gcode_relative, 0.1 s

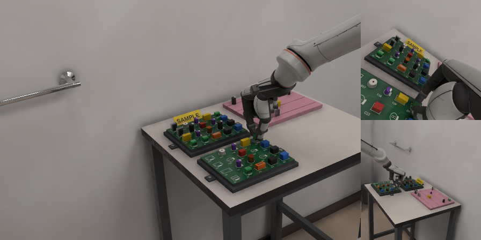R 572 68 52, 4 0 -100, 100 -5 4, 0, tips 22 52 176, 23 80 178, 9 64 89, -15 61 80, -31 59 72. Base. Camera -331 739 654, 81 -39 -44, -47 -88 -8

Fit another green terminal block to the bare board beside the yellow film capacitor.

G91 G1 X-0.4 Y0.1 Z0.1
